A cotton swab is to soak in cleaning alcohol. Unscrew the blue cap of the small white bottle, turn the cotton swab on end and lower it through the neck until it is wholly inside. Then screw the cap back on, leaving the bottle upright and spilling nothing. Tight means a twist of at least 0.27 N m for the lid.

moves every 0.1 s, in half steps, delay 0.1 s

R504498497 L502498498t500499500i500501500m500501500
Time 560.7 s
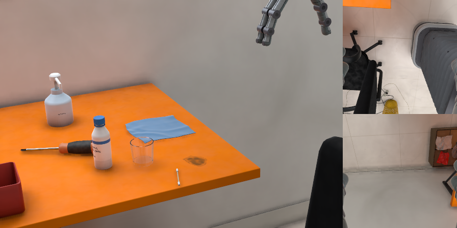C521 R604532608500600500408500461126t500425646i512574647m488574647e692513601 L560558517500600500592500539126t500575645i512426647m488426647e564498423

R497506492498508500500t500506500i500494500m500494500e491494495 L492500501500502500500t500494500i500506500m500506500
R485518482496522499500t500512500i500489500m500489500e488490490 L476506504500504500500t500488500i500512500m500512500
R473534470491538497500i500489500m500489500e483484484 L458514505500506500500t500488500i500512500m500512500
R463548457488550498500t500510499i500490499m500490499e483474480 L442518507500508502500t500490500i500511500m500511500
R456558450484560499500t500507500i500489500m500489500e481484483 L433522509500510502500t500493500i500511500m500511500
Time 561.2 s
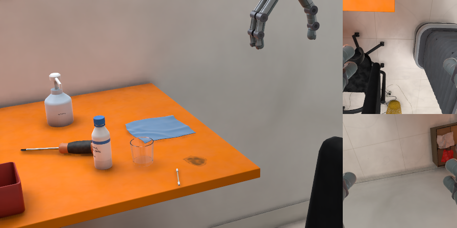C521 R598539601501600494401500485106t500437646i512561647m488561647e689510598 L551561518500600500594500535105t500562646i512440647m488440647e560499424

R454560451482566501500t500506500i500489500m500489500e480506489 L425524512500512500500t500495500i500511500m500511500
R453562447483568505500t500505500i500488500m500488500 L421526512500514500500t500495500i500511500m500511500
R453566445483570507500t500506500i500489500m500489500 L419528513500514502500t500494500i500511500m500511500
R453568443481570509500t500507500i500489500m500489500 L419528511500512502500t500493500i500511500m500511500
R453566445481568511500t500508500i500488500m500488500 L419526511500512502500t500492500i500512500m500512500
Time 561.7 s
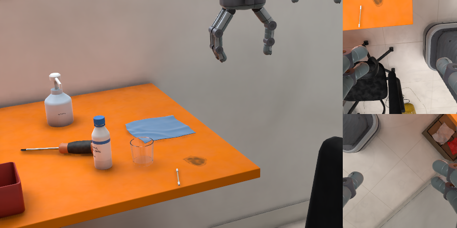C521 R584557587490597480411500546081t500447646i512545647m488545647e686515598 L529569522501600500597499524080t500553646i512456647m488456647e552504430

R455562446482562513500t500509500i500495500m500495500 L419526511500512502500t500491500i500505500m500505500
R455562446482556517500t500509500i500495500m500495500 L419526513500514502500t500491500i500505500m500505500
R458560450479546522500t500509500i500496500m500496500 L419526513500514502500t500491500i500503500m500503500
R460558450478536528500t500509500 L417526513500512502500t500491500
R463556455479526534500t500502499i500495499m500495499 L419526513500512502500t500499499i500505499m500505499
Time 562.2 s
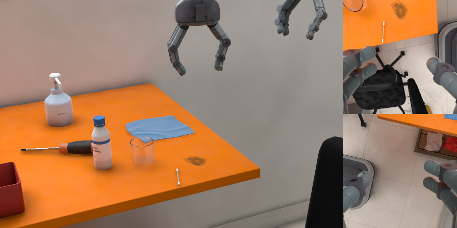C521 R571574573463589473442500581059t500460646i512536647m488536647e688525603 L506577525501600500599500512059t500540646i512464647m488464647e542512438

R463556455477520536500t500511498i500489498m500489498 L421526510500512502500t500490498i500511498m500511498
R463554455478516538500t500502500i500499500m500499500 L421526510500512502500t500498500i500501500m500501500
R463556455478514540500i500503501m500503501 L417526511500514502500t500489499i500505500m500505500
R463556457480514542500t500498501 L417526513500514502500t500501501i500495501m500495501
R463556455480514542500i500503500m500503500 L417526511500512502500t500502500
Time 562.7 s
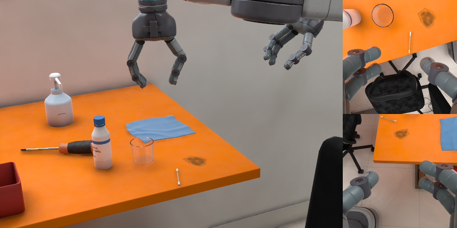C521 R559589562432565466455500590052t500464646i512534647m488534647e693544606 L484584529500600500600500499045t500532645i512470646m488470646e533528449

R464554453482514541500 L420526508500512502500
R464554453484514541500 L424526508500512502500
R464554453484512541500 L429524511500512502500
R467550457486512541500 L433518513500510502500
R472544464489512536500 L441512511498510502500
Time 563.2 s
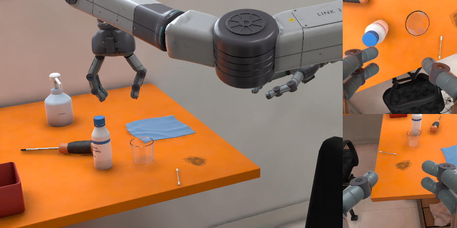C521 R548602550411532467465501594053t500464646i512535646m488535646e694584593 L463592532501600501599499489053t500536645i512466647m488466647e529552467

R478536473492512528500 L453508507498508502500
R485524482495508519500 L468502505499506504500
L486498502
R500500500
hold
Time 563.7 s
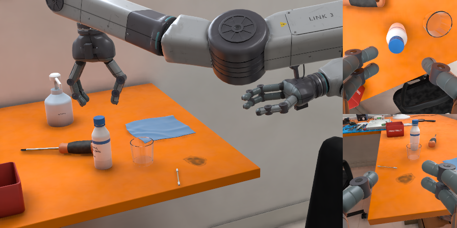C521 R544608546406518471470500595053t500464646i512535646m488535646e695600578 L455594533500600500599500485053t500536645i512466647m488466647e528553476

hold
hold
L504494499
R504494499 L506492497
R506494497 L508490497
hold
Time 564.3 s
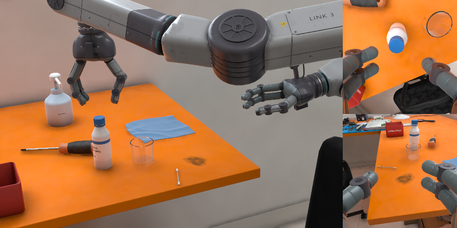C521 R545608546406518471470500596053t500464646i512535646m488535646e695600577 L455593533500600500599500485053t500536645i512466647m488466647e528553475

hold
hold
L500516500t500495500i500505500m500505500
R502496500 L498534502502500500500
L498546502t500495500i500505500m500505500
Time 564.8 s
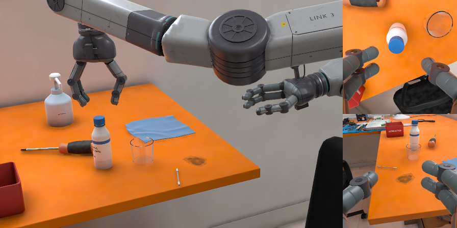C521 R545608546406518471470500596053t500464646i512535646m488535646e695600577 L455597534500600500599500485047t500533645i512469647m488469647e528554476

L498544500t500495500i500505500m500505500
L500534500t500498500i500502500m500502500
L504522499t500489497i500509498m500509498
L504510499t500498500i500502500m500502500
L504500497t500491498i500508498m500508498
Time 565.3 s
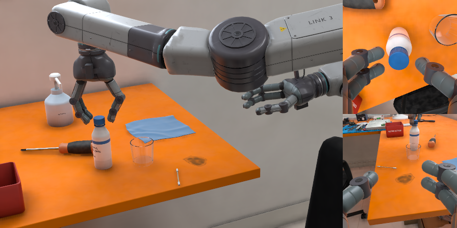C521 R545608546406518471470500596053t500464646i512535646m488535646e695600577 L454606534500600501599500485031t500524644i512476646m488476646e529556476

L504496497t500503502i500498501m500498501
Lt500503501
Lt500500501i500500501m500500501
L504496499t500496500i500504500m500504500
Li500505500m500505500
Lt500496500i500505500m500505500
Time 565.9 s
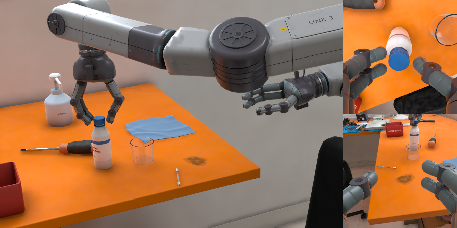C521 R545608546406518471470500596053t500464646i512535646m488535646e695600577 L454606534500600501599500485028t500523645i512478646m488478646e529556476

Lt500496500i500505500m500505500
Lt500496500i500505500m500505500
Lt500496500i500505500m500505500
Lt500501500i500500499m500505500
Lm500502500
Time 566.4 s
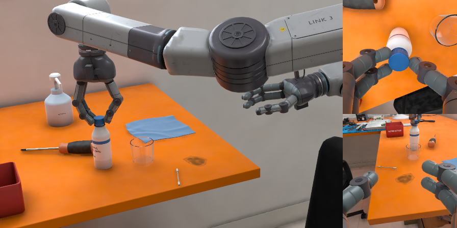C521 R545608546406518471470500596053t500464646i512535646m488535646e695600577 L454606534500600501599500485019t500519646i512482647m488484647e529556476

Lt500490496i500508497m500506497
Lt500479492i500516495m500512495
Lt500482493i500514496m500510496
Lt500483493i500514495m500511496
Lt500483492i500516494m500512495
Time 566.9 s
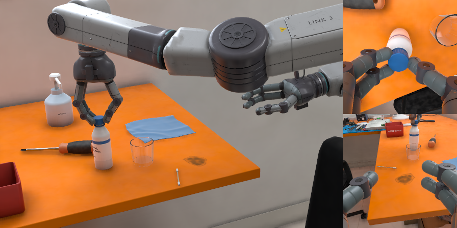C521 R545608546406518471470500596053t500464646i512535646m488535646e695600577 L454606534500600501599500485015t500517645i512483646m488486646e529556476

hold
Lt500483493
hold
hold
hold
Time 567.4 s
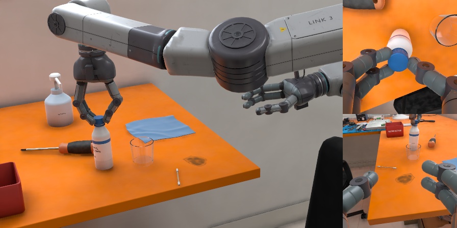C521 R545608546406518471470500596053t500464646i512535646m488535646e695600577 L454606534500600501599500485015t500517645i512483646m488486646e529556476

hold
hold
hold
L504494499
L506484499
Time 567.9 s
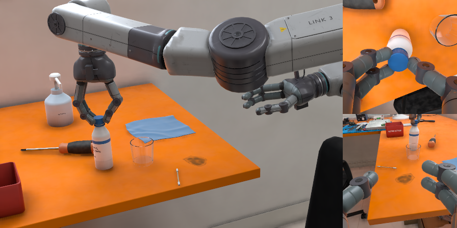C521 R545608546406518471470500596053t500464646i512535646m488535646e695600577 L454606534500600501599500485015t500517645i512483646m488486646e529556476

L506472499
L510452498500502500500
L516436499500506500500
L528426500500512500500t500481492i500519493m500514495
L543430501500518500500t500479490i500521492m500516494
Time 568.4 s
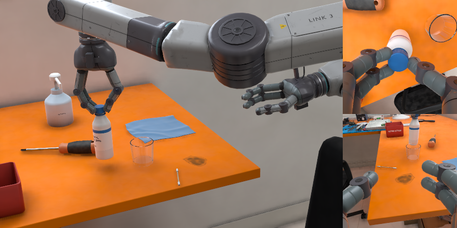C521 R545608546406518471470500596053t500464646i512535646m488535646e695600577 L456596535500600501598500482015t500517645i512483646m488486646e528553474

L563444502500524500500t500476488i500522490m500517492
L582460503500526500500
L598474505500530500500m500516493
L606486506500532498500
L608494505500532498500
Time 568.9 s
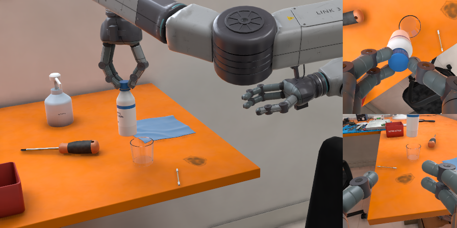C521 R545608546406518471470500596053t500464646i512535646m488535646e695600578 L475585536499600500591501459014t500517645i512484646m488487646e530546459

L608500507502532498500
L606510508502532498500
L602520506502530498500
L602532506502528498500
L598540507502526498500
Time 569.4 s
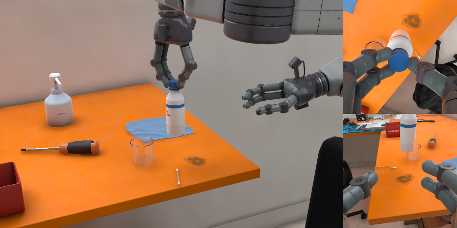C521 R545608546406518471470500596053t500464646i512535646m488535646e695600578 L503589538499600500576500435014t500517645i512484646m488487646e534527449

L594544505502524498500
L584540505502522498500
L569536503500518498500
L553532502500514500500
L535526501500510500500
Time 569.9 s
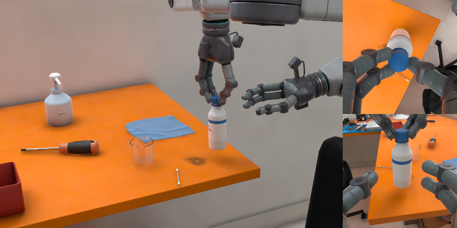C521 R545608546406518471470500596053t500464646i512535646m488535646e695600577 L524601540500600500561499421014t500517645i512484646m488487646e534525448

L520520501
L510514500502502500500
L508510499
hold
hold
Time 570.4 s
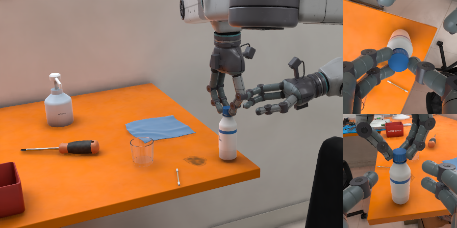C521 R545608546406518471470500596053t500464646i512535646m488535646e695600577 L528606540500600500558500419014t500517645i512484646m488487646e534526448

hold
Lt500488495i500512495m500508497
Lt500501500i500501500m500501500
Li500499500m500499500
Lt500501500i500498500m500499500
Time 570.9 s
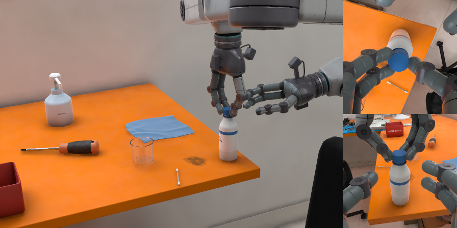C521 R545608546406518471470500596053t500464646i512535646m488535646e695600577 L528606540501600500558500419017t500519645i512483647m488486646e534526448

Lt500501500i500498500m500498500
Lt500502500i500498500m500497500
Lt500509500i500491500m500488500
L502498498m500487500
Lt500506500i500494500m500491500
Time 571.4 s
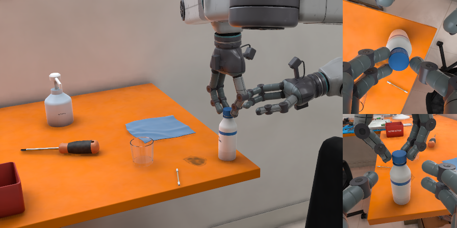C521 R545608546406518471470500596053t500464646i512535646m488535646e695600577 L528606540501600501558500419029t500524645i512477647m488479646e534526448

hold
L504494499
L504490499
L502490500
hold
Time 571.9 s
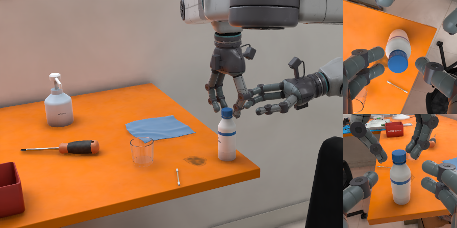C521 R545608546406518471470500596053t500464646i512535646m488535646e695600577 L528606540501600501558500419038t500528645i512473647m488473646e534526448

hold
L504496497
hold
R497504496 L502498498
R485520494 L497500496
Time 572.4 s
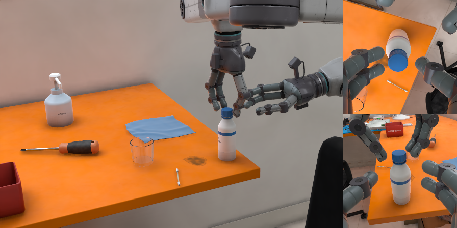C521 R544608546406518471470500596053t500464646i512535646m488535646e694600577 L528605540501600500558500419038t500528645i512473647m488473646e534526448

R472534488500502502500 L497500496
R461544484 L499498496
R457546484
R457542486500500500500
R466532487
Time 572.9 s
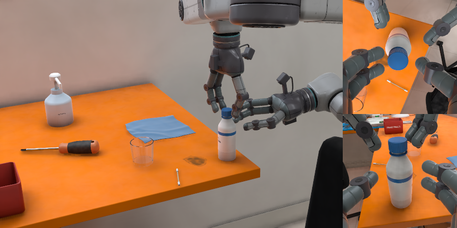C521 R535618543406517472471500596053t500464646i512535646m488535646e684599568 L527606540501600500558500419038t500528645i512473647m488473646e534525448

R474520490
R487508494
R495500497
hold
hold
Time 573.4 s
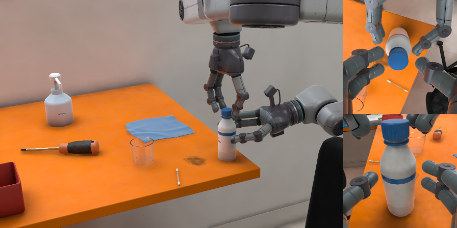C521 R530623541406517472471500596053t500464646i512535646m488535646e680598565 L528606540501600500558500419038t500528645i512473647m488473646e534525448

hold
hold
L502498500
hold
L502498500
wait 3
Rt500505500i500495500m500495500
hold
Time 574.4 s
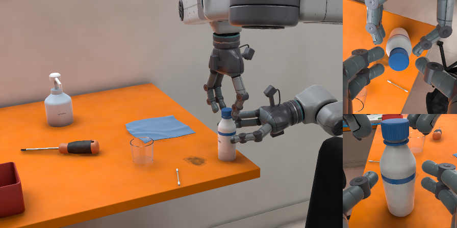C521 R530623541406517472471500596053t500464646i512535646m488535646e680598565 L527606540501600500558500419038t500528645i512473647m488473646e534526448

Rt500505500i500495500m500495500
Rt500505500i500495500m500495500
Rt500505500i500495500m500495500
Rt500506500i500495500m500495500
Rt500506500i500495500m500495500
